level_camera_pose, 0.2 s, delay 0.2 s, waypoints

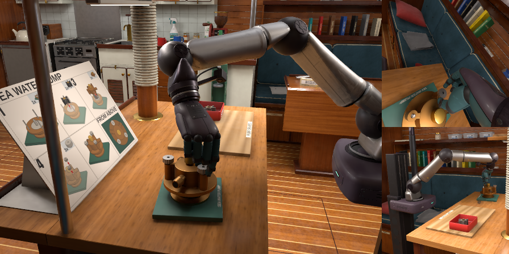R 28 318 602, -2 100 0, 45 1 -89, 16, tips 15 25 124, 15 69 126, 7 43 74, -10 41 66, -22 39 60. Base. Camera 432, 0 36 93, 100 -1 0
R507579401498600500545501411016t500500500i500500500m500500500r500500500l500500500 B500500500

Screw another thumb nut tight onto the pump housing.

R507580401500600500569500428000t501516496i502484495m500500497r500500497l501501498
